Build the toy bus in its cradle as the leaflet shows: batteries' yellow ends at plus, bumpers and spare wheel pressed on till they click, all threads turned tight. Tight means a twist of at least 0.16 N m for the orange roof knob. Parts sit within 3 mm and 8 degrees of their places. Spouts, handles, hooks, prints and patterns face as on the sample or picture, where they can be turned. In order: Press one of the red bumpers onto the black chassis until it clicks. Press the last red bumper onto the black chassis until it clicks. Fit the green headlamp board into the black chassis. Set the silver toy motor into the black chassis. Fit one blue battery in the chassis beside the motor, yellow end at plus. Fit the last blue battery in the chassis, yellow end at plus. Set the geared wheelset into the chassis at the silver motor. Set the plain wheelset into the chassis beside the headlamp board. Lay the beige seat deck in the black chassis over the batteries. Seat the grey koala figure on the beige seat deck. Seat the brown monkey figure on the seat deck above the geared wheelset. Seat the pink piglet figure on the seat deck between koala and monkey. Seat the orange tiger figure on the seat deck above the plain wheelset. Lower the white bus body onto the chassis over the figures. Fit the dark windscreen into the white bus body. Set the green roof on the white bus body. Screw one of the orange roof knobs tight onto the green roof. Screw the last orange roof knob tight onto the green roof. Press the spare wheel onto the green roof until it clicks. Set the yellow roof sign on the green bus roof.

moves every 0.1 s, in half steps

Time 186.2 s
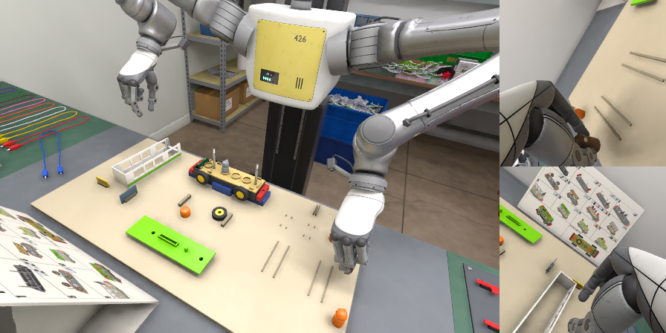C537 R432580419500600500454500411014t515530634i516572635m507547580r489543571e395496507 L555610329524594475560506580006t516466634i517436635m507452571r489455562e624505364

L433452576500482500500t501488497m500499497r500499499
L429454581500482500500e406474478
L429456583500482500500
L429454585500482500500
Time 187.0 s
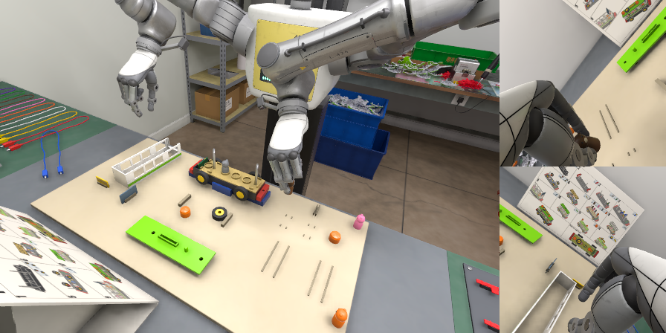C537 R432580419500600500454500411014t515530634i516572635m507547580r489543571e396496507 L525590363529594482537507593006t516466634i517436635m507451568r489454561e582495360

L429456585500482500500
L429462585500482500500
L433494578500482500500
L442530570500484500500
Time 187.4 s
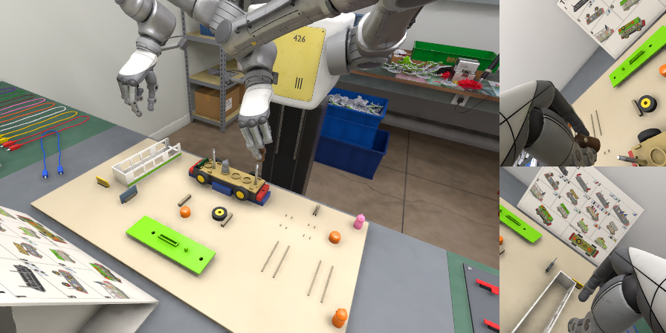C537 R432580420500600500454500411014t515530634i516572635m507547580r489543571e396496507 L510584381532594485523507597006t516466634i517436635m507451568r489454561e556493366

L465566544
L485582519500496500500
L500572504
L504548502
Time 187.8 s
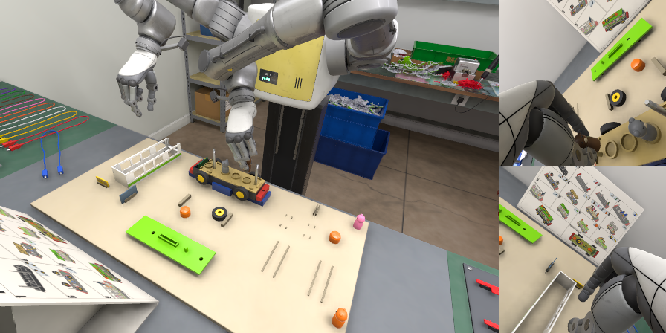C537 R432580419500600500454500411014t515530634i516572635m507547580r489543571e396496507 L504599387533593487519507598006t516466634i517436635m507451568r489454561e541505368

L502524502
hold
hold
hold
